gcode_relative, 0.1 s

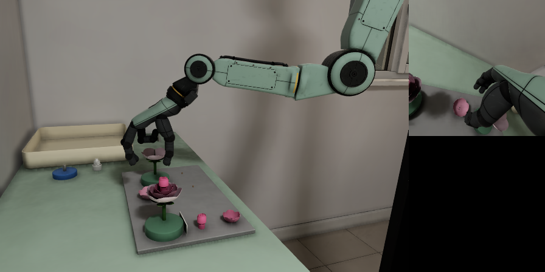R 645 -28 120, 1 0 -100, 100 -6 1, 66, tips 20 13 149, 31 99 150, 8 98 150, -14 48 80. Camera 511 713 387, -1 -96 -26, -100 0 2

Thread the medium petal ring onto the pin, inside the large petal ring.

G91 G1 X-0.1 Y1.5 Z-13.6 A-0.1 B0.1 C-1.1 S60.1
M100 (thumb) 0.0 1.6 0.0
M100 (index) 0.0 -1.4 0.4
